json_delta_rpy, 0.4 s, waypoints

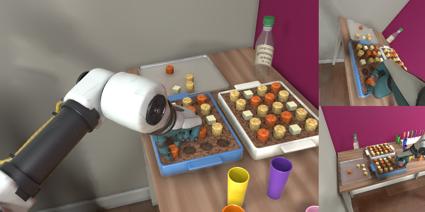R 482 -418 46, 0 0 -100, 97 24 0, 9, tips 15 30 124, 15 63 125, 7 45 62, -10 43 56, -22 41 51. Base. Camera 201 -731 487, 50 61 -61, 73 -68 -8

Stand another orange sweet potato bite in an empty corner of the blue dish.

{"arm": {"position": {"x": 0.7, "y": 0.7, "z": 13.2}, "grip": 0.15, "thumb": {"thumb_x": 0.1, "thumb_y": -4.3, "thumb_z": 0.1}, "index": {"index_x": 0.0, "index_y": 4.2, "index_z": 0.1}, "middle": {"middle_x": -0.1, "middle_y": -0.5, "middle_z": 0.7}, "ring": {"ring_x": -0.1, "ring_y": 0.3, "ring_z": -0.5}, "little": {"little_x": 0.4, "little_y": 0.0, "little_z": 0.1}}}
